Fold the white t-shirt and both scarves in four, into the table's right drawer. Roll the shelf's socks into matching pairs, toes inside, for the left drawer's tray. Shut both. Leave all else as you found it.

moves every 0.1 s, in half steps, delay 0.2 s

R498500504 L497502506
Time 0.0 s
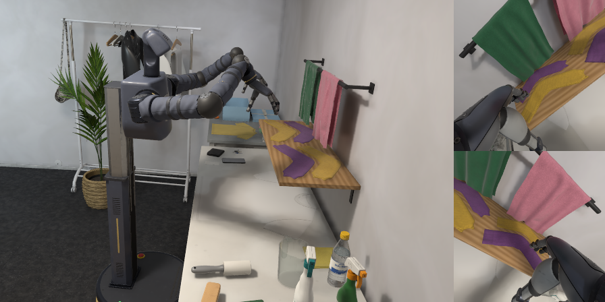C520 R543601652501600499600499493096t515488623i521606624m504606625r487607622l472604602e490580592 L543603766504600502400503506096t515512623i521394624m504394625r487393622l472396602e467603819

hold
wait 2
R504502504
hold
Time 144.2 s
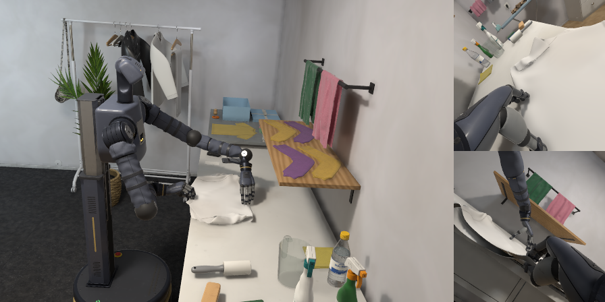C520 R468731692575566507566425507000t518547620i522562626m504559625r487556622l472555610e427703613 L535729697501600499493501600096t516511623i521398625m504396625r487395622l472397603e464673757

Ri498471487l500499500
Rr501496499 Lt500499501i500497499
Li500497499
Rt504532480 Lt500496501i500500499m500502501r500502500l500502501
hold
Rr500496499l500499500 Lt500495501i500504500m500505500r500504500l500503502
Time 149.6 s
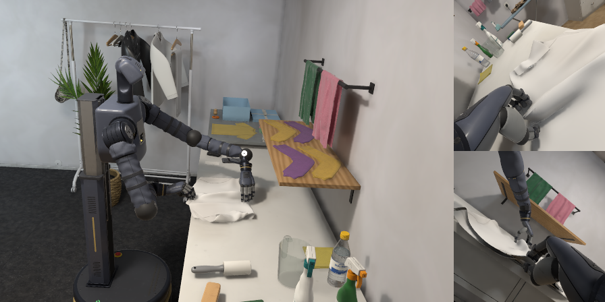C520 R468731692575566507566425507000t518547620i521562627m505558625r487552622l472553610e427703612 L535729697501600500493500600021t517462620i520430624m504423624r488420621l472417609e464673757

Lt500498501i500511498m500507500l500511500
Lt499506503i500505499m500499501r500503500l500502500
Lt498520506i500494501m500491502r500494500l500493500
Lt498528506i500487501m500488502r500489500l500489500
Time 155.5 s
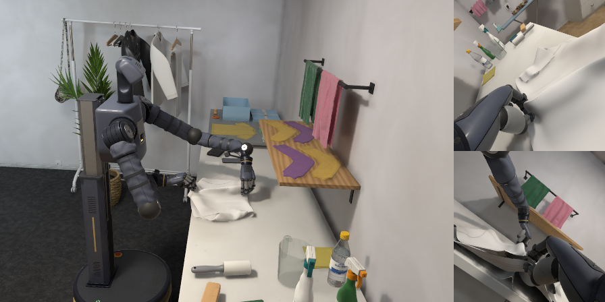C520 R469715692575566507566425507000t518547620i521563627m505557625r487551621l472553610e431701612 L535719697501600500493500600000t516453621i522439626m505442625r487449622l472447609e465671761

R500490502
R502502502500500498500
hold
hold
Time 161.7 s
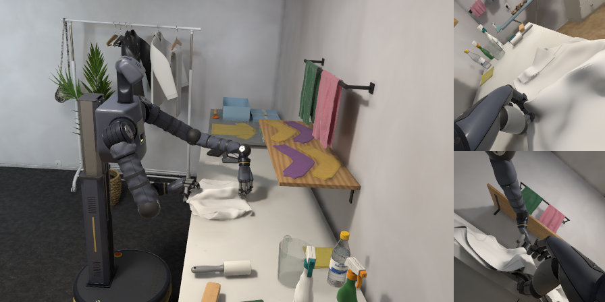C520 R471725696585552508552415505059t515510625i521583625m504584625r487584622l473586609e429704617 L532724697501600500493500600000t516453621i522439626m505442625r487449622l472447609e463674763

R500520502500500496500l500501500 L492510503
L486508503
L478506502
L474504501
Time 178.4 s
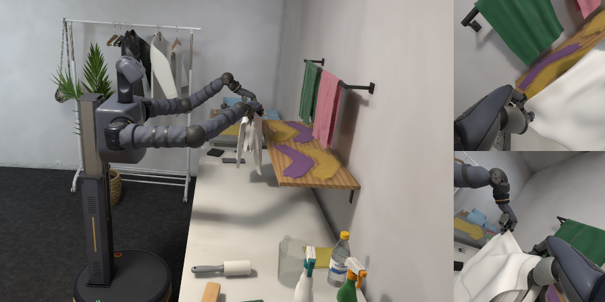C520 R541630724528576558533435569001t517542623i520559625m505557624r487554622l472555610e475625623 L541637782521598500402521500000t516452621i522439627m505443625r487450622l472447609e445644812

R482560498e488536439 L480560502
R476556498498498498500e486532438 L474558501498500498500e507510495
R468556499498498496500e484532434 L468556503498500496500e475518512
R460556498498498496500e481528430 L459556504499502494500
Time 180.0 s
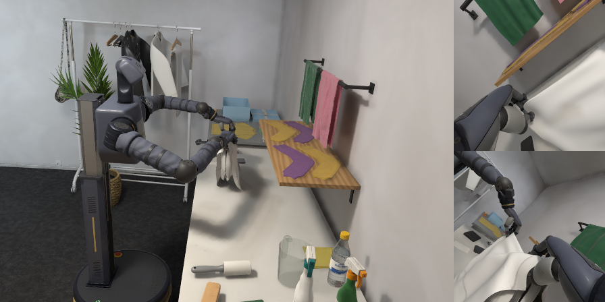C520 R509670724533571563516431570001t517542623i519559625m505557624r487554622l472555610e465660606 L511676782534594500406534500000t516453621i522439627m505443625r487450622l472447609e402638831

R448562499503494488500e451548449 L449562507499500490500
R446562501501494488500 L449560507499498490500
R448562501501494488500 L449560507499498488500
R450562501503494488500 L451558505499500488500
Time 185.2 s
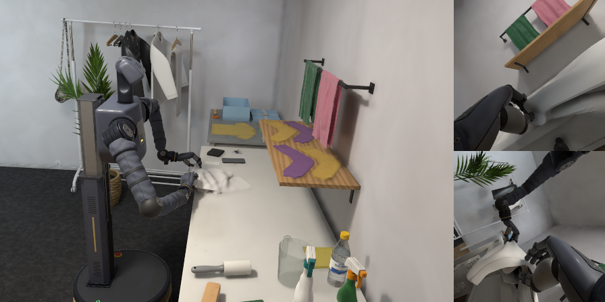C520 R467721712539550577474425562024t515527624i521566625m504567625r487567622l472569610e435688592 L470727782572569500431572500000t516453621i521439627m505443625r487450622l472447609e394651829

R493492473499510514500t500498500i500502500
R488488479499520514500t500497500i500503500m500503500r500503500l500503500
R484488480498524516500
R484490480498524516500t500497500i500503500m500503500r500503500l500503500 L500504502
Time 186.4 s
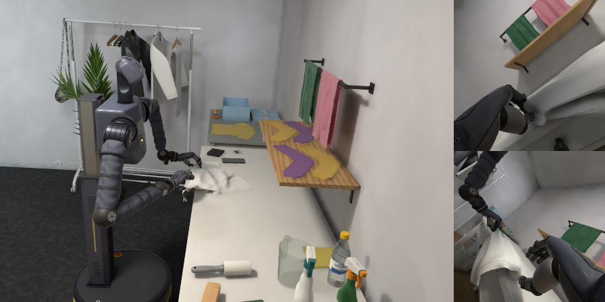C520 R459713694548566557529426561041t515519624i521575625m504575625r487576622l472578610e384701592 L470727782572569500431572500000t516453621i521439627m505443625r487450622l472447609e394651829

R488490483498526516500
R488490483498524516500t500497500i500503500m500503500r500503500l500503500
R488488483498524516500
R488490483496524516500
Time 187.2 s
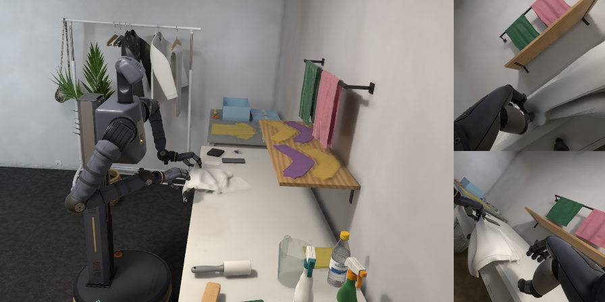C520 R454708686549576541558436549050t514514624i521579625m504580626r487580622l472582610e353701614 L470727782572569500431572500000t516453621i521439627m505443625r487450622l472447609e394651829

hold
hold
R499504506 L500506504
R499504506
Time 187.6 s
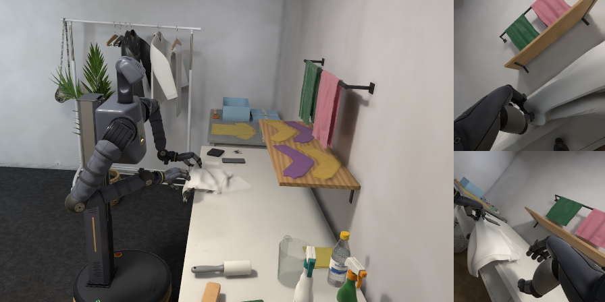C520 R455708686549576541558435549050t514514624i521579625m504580626r487580622l472582610e353701614 L470727782572569500431572500000t516453621i521439627m505443625r487450622l472447609e394651829

R499504506
L500506504
hold
hold
hold
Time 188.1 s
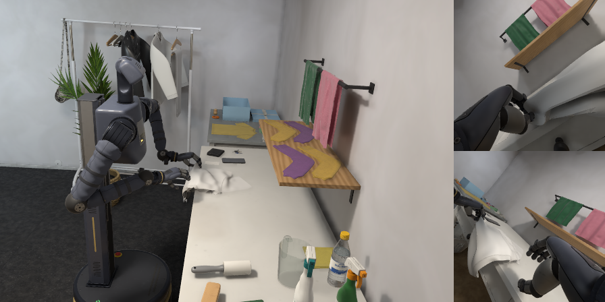C520 R455708686549576541558435549050t514514624i521579625m504580626r487580622l472582610e353701615 L470727782572569500431572500000t516453621i521439627m505443625r487450622l472447609e394651829

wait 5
L502506502
hold
L504506504 B498500499
L506504505 B497500499
L508504503 B496500498
L510504503 B495500498
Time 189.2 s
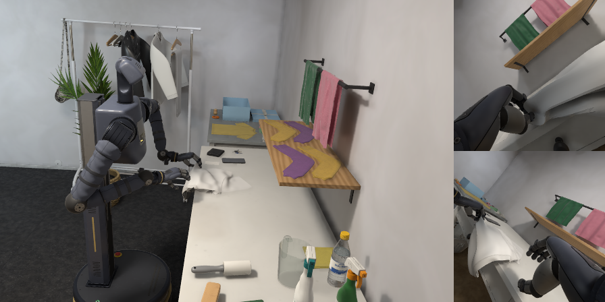C520 R454708686549576541558436549050t514514624i521579625m504580626r487580622l472582610e352701615 L470727782572569500431572500000t516453621i521439627m505443625r487450622l472447609e394652829

R500504502 L512506505 B494500498
L512506505 B493500498
L514504505 B493500497
L516504506500498500500 B492500496
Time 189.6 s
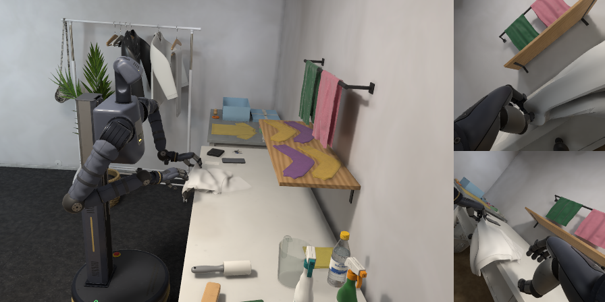C520 R452708686550576541559436549050t514514624i521579625m504580626r487580622l472582610e350701614 L471727782572569500431572500000t516453621i521439627m505443625r487450622l472447609e392652829

R500504502 L518506506 B490500496
L517506508 B489500496
L517504508 B489500496
R500502504500502500500 L519504508500498500500 B488500496
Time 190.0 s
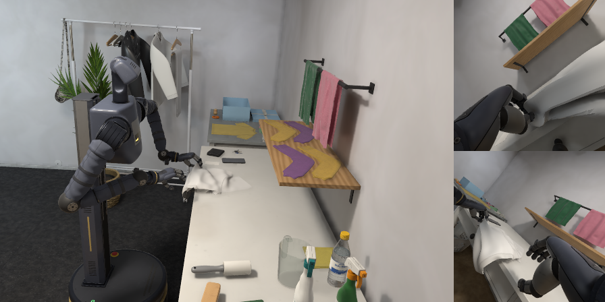C520 R447708685550576541559436548050t514514624i521579625m504580626r487580622l472582610e345700614 L471727781572570500430572500000t516453621i521439627m505443625r487450622l472447609e390653829

L521506508 B487500495
L521506508500498500500 B487500495
L521504508500498498500 B486500495
R500504502 L523504508 B485500495
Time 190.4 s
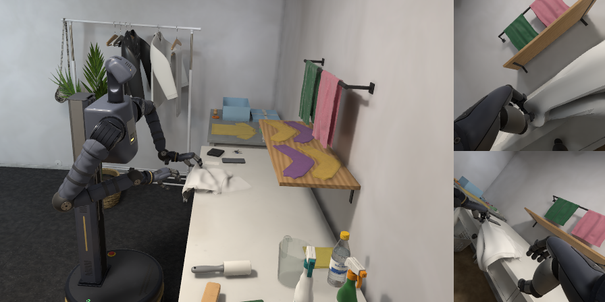C520 R442708684551576540560435547050t514514624i521579625m504580626r487580622l472582610e338700616 L471727781572570500430572501000t516453621i521439627m505443625r487450622l472447609e388654828

L525504510500498500500 B485500494
L525506510500496500500 B485500494
L527506509 B484500494
L527504509 B483500494
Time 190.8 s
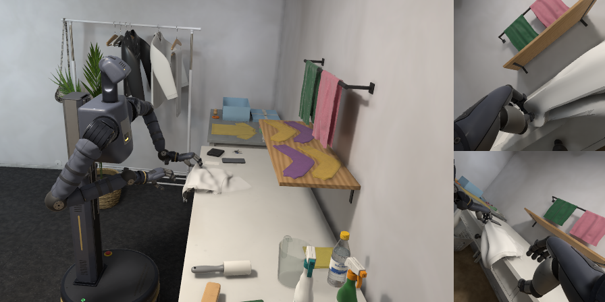C520 R435708682552576539561435546050t514514624i521579625m504580626r487580622l472582610e330700616 L471727781572570500430572501000t516453621i521439627m505443625r487450622l472447609e384656827

L527504511498498500500 B483500494
L527506511 B483500494
L527506511500498500500 B483500494
L527504511500496498500 B483500493
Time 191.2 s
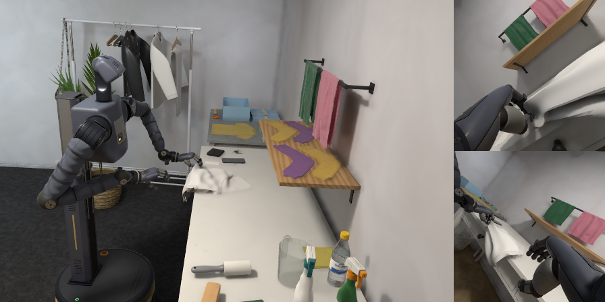C520 R428708681552576538562435545050t514514624i521579625m504580626r487580622l472582610e321700617 L471727781572570499430572500000t516453621i521439627m505443625r487450622l472447609e380658826

L529504511 B483500493
R500504502 L529506511500498500500 B482500493
L527506511500498500500 B482500494
R500504504 L525506510500496500500 B483500494
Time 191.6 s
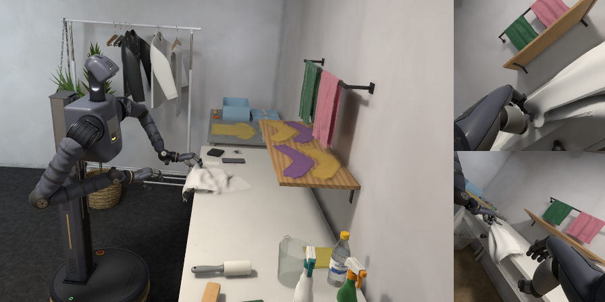C520 R420708680553576537563435544050t514514624i521579625m504580626r487580622l472582610e312700618 L472727780572569499431572500000t516453621i521439627m505443625r487450622l472447609e377660825

L527504511 B483500494
L529504511 B483500494
L527504513500498500500 B483500494
L525506512 B484500494
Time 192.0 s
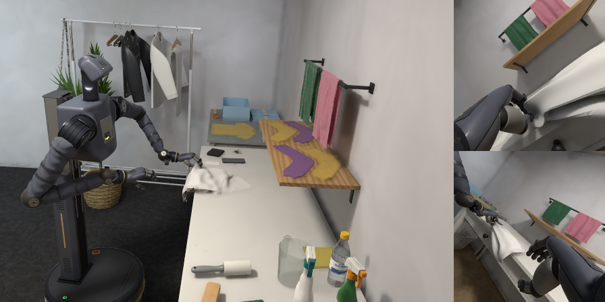C520 R412708680554576536563435543050t514514624i521579625m504580626r487580622l472582610e304700619 L471727780572570499430572501000t516453621i521439627m505443625r487450622l472447609e373662824

L525506510500498498500 B484500494
L525506508500496498500 B485500494
L525506510e515506493 B485500494
L523504510500498500500 B486500495
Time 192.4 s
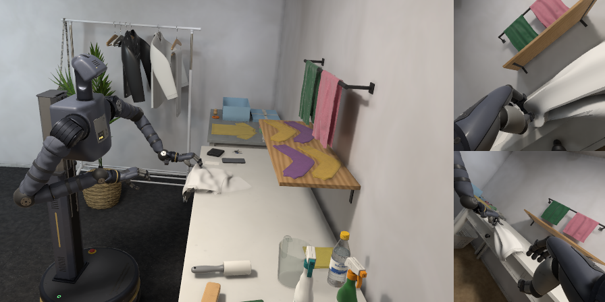C520 R405708679554576535564435541050t514514624i521579625m504580626r487580622l472582610e295700620 L471727780572569500431572500000t516453621i521439627m505443625r487450622l472447609e370665823

L521504512500498500500 B486500495
R499504506 L521506510 B487500495
L521506510500498500500 B488500495
L519506510 B489500496
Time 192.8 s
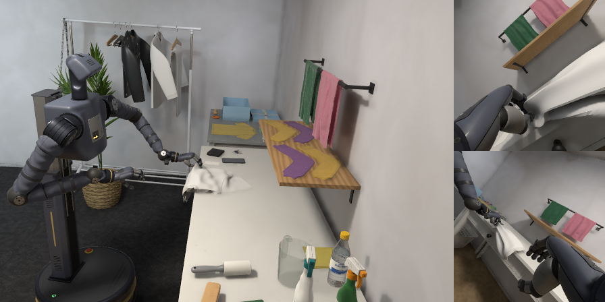C520 R399708679555576534565435540050t514514624i521579625m504580626r487580622l472582610e288700622 L471727781572570499430572501000t516453621i521439627m505443625r487450622l472447609e368665822

R502504504 L517506510500498498500 B489500497
L515506510500498498500 B490500497
L513504509 B491500497
L515504510500498500500 B492500497
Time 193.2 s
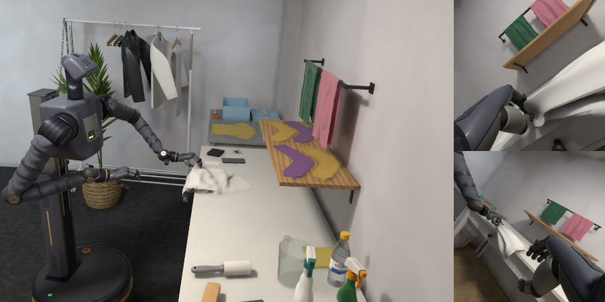C520 R394708679555576533565435540050t514514624i521579625m504580626r487580622l472582610e283700623 L471727781572569500431572500000t516453621i521439627m505443625r487450622l472447609e366667821

R502504504 L513506507 B493500497
L511506507 B494500497
R501504506 L509504507 B495500498
L507504507 B495500499
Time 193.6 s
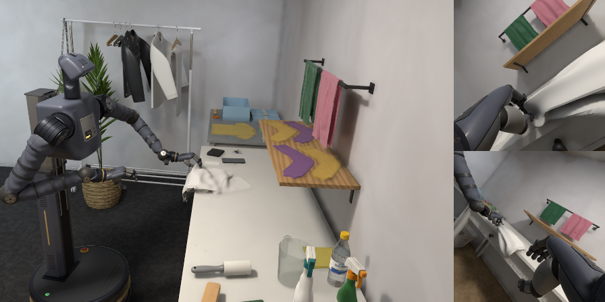C520 R391708679556576533566435539050t514514624i521579625m504580626r487580622l472582610e279700624 L471727781572570500430572500000t516453621i521439627m505443625r487450622l472447609e365668821

R501504506500498500500 L505506509500498500500
B498500499
L503506506
hold
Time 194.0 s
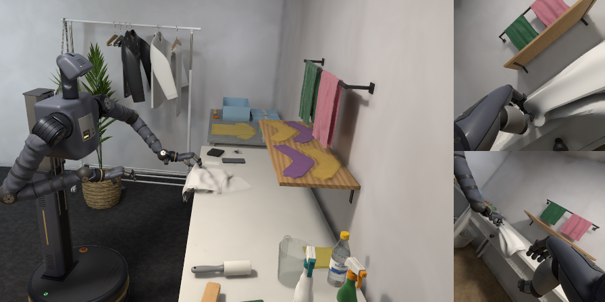C520 R390708679556576533565435539050t514514624i521579625m504580626r487580622l472582610e278700624 L470727782572570500430572500000t516453621i521439627m505443625r487450622l472447609e364668821

hold
hold
R502500504
hold
R504504500502502500500
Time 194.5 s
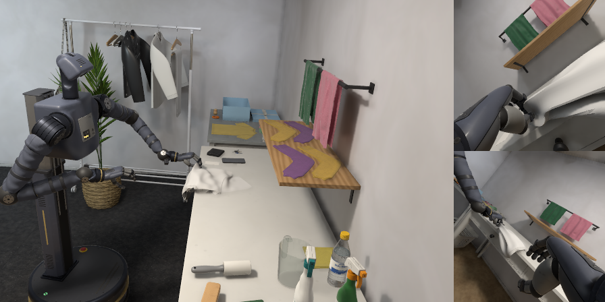C520 R390708679555576533565435539050t514514624i521579625m504580626r487580622l472582610e278701624 L471727782572570500430572500000t516453621i521439627m505443625r487450622l472447609e364668821

R518514480512510499500
R532524457520520500500
R537528447524524500500
R537526447526524501500
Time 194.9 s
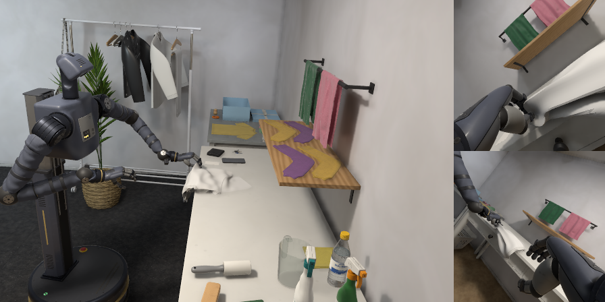C520 R392709676557574535567433532050t514514624i521579625m504580626r487580622l472582610e278700623 L471727782572570500430572500000t516453621i521439627m505443625r487450622l472447609e364668821

R539526450524526500500
R539528450524526498500i500501500
R537528449524524498500
R539526448524524500500
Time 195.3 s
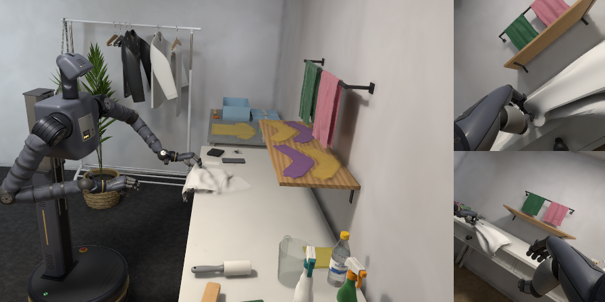C520 R401714664564567537570429506050t514514624i521579625m504580626r487580622l472582610e279701624 L471727782572570500430572500000t516453621i521439627m505443625r487450622l472447609e364668821

R539526450526526501500
R539526452526526501500t501499500m500501500r500501500l500501500 L502506504
R537526451524524500500
R539526450524524500500
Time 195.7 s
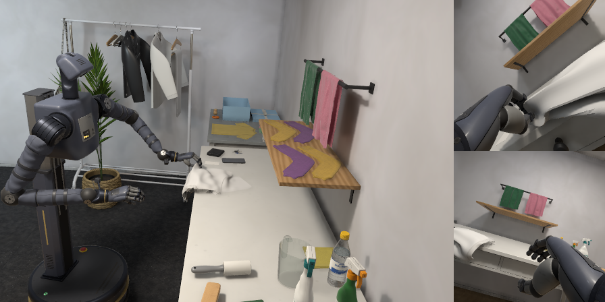C520 R409719652571559538569430480051t515514624i521580625m504580626r487580622l472582610e282704629 L471727782572570500430572500000t516453621i521439627m505443625r487450622l472447609e364668821

R539528450524524500500
R539526450524524500500
R537526451524526500500
R537526451524526500500
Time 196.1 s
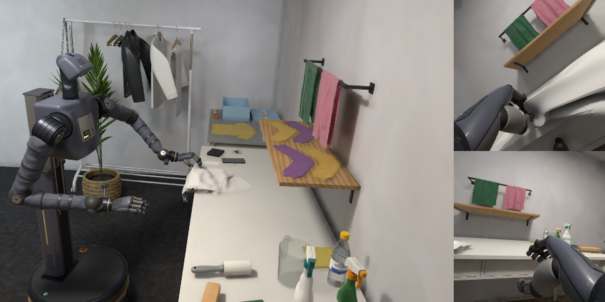C520 R418724640578552535563436455052t515514624i521580625m504580626r487581622l472583610e288707635 L470727782572570500430572500000t516453621i521439627m505443625r487450622l472447609e364668821

R539524452524524498500
R539524450524524498500t500499500i500501500r500501500
R539526450524524500500
R539526452526524501500
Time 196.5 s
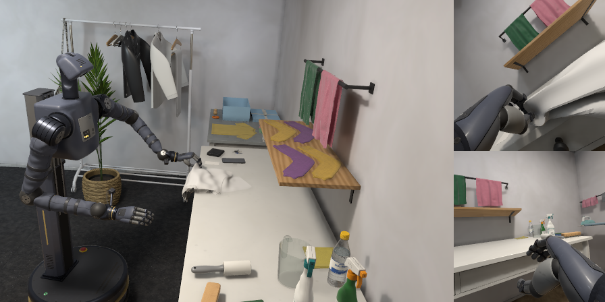C520 R426729628584545530552446434052t515514624i521580625m504580626r487581622l472583610e297711642 L470727782572570500430572500000t516453621i521439627m505443625r487450622l472447609e364668821

R539524452526524501500
R535522455522522502500e551510511
R520514476512514501500e529506489
R507506495e505504468
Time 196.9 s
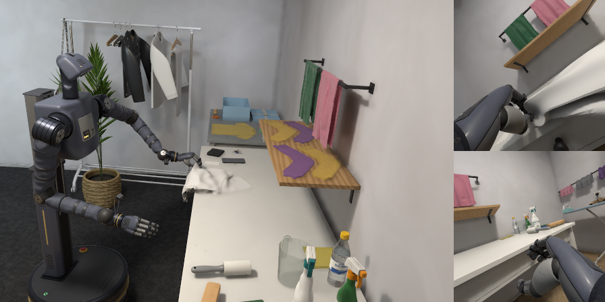C520 R434734616589539522538461417053t515513624i521581625m504580626r487582622l472583610e308713650 L470727782572570500430572500000t516453621i521439627m505443625r487450622l472447609e364668821

Re492504455
Re489504445
Re488502435
R502500504e488500420
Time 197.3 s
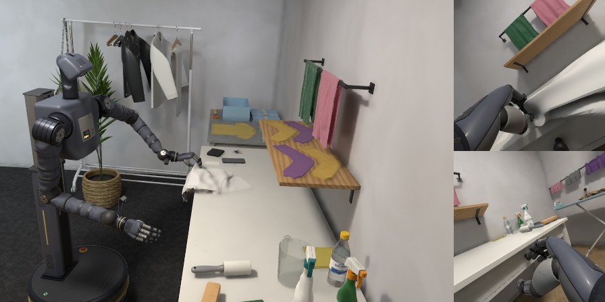C520 R436735614590539520535463414053t515513624i521581625m504580626r487582622l472583610e309713648 L470727782572570500430572500000t516453621i521439627m505443625r487450622l472447609e364668821

Re487498404
Re490494395
Re497488391
Rm500501500l500501500e502482392
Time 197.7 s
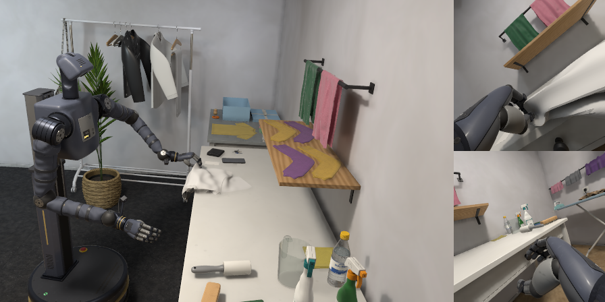C520 R436735614590539520535463414053t515513624i521581625m504580626r487582622l472583610e307713633 L470727782572570500430572500000t516453621i521439627m505443625r487450622l472447609e364668821

R511508487508508501500e518488423
R528516465518518500500
R539522454524522498500
R541524452526524501500t500499500i500501500
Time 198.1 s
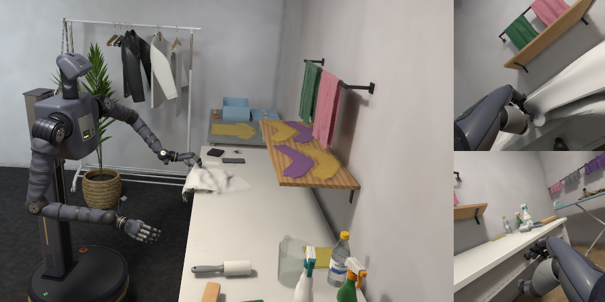C520 R437736611591539518531467411053t515513624i521581625m504581626r487582622l472584610e311712622 L470727782572570500430572500000t516453621i521439627m505443625r487450622l472447609e364668821

R539524450526524501500
R539524450524524500500e554496479
R539524450524524500500e557492471
R539522450524524500500e559492476
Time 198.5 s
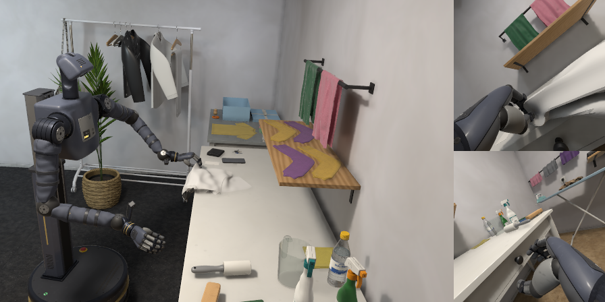C520 R446741600593535509515485402054t515512624i522581625m504581626r487582622l472584610e322713624 L470727782572570500430572500000t516453621i521439627m505443625r487450622l472447609e364668821

R527518466518516500500e540492480
R511508489508508501500e518494482
hold
hold
